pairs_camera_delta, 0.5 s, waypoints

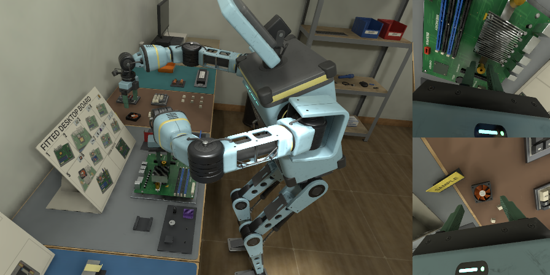R -381 -181 1384, -6 82 57, 26 -54 80, 82. L -167 100 1080, -7 82 57, -99 2 -14, 25. Base. Camera 764, 7 -82 -57

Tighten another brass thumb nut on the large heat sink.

R: position x=+0 y=+0 z=+0 | L: position x=+0 y=+0 z=+0 rotation rx=+4.2 ry=-51.5 rz=-35.7 | base forward=+0 left=+0 turn_left=+0.0
